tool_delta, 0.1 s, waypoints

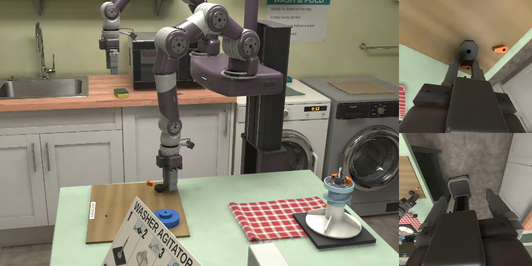R -340 404 1871, 0 100 0, -32 0 95, 94. L -87 736 1506, 0 100 0, -49 0 87, 33. Base. Camera 761, 1 34 94, 100 -2 0

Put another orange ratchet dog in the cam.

R500499500501499500500 L500500499500500500467 B501500500
